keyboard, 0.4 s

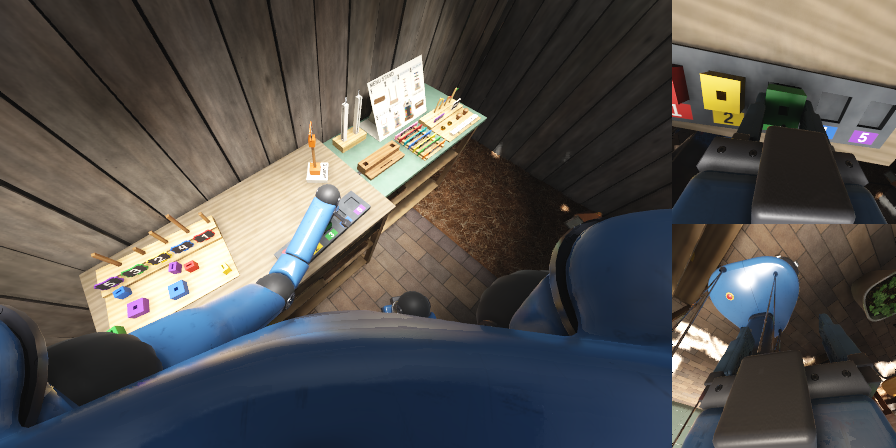R 186 793 82, 0 100 1, 99 0 14, 94. L -52 789 433, -12 98 12, 71 0 71, 49. Base. Camera 1648, 0 88 48, 100 0 0

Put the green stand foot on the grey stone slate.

L> f8 s1 x10
